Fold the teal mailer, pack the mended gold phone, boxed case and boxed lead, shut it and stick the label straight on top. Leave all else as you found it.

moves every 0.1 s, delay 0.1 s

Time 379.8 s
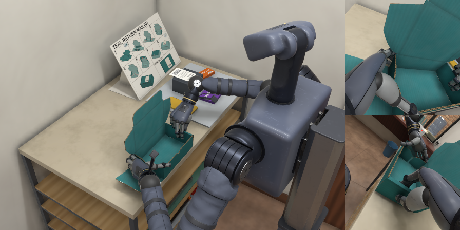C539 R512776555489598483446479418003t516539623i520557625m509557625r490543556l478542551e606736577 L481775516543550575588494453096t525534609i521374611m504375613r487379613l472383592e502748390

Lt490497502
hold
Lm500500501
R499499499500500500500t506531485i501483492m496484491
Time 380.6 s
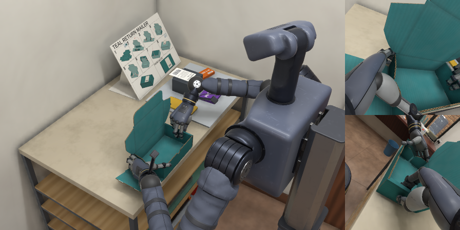C539 R512777554495600493445491417004t515537624i522556625m505557624r490543555l478542551e602734579 L482775516543550575588494454096t525534610i521373610m504375613r488379613l472383592e502749390

R498509497511500493500t502516494i500493497m500493496
R499513498t501515495i500494498m500494498
R500517499i499496499m500496499
R501521500500500498500t501515495i499497499m500497499 Li500501500
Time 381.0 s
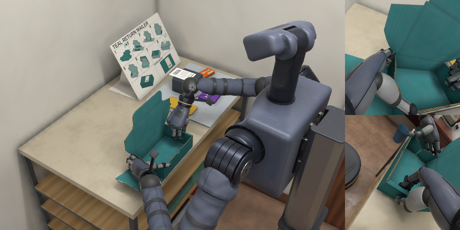C539 R512779554502600506445506417004t515535624i524554624m506555623r490543555l478542551e599734579 L482776516543550575588493454096t525534610i521373610m504375613r488379613l472383593e502749391

R501517500
R501515500i499496498
hold
hold
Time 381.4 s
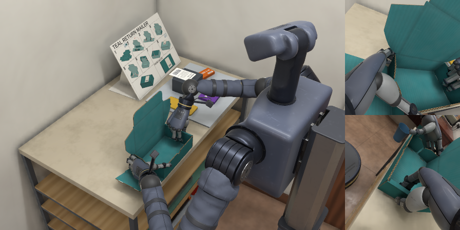C539 R511780554502600507445507417005t515534624i523554624m506554623r490543554l478542551e598734578 L482776516543550575588493454096t525534610i521373610m504374613r488379613l472383593e502749391

R503504502496500501500t501513496i500497499m500499500
R504496503493500502500t500505499i500499500r500500501 L499507501500500502500t494498501l499500500
R502495502497500500500t500499500i499500500m500500499r500500499 L495499502496499497500t493499500i500499500m500500499r500498498l499498498
R500496501503500497500t500497500i499501499m500501499 L490491500493499493500t493501499i500498498m500497497r500493494l499495495
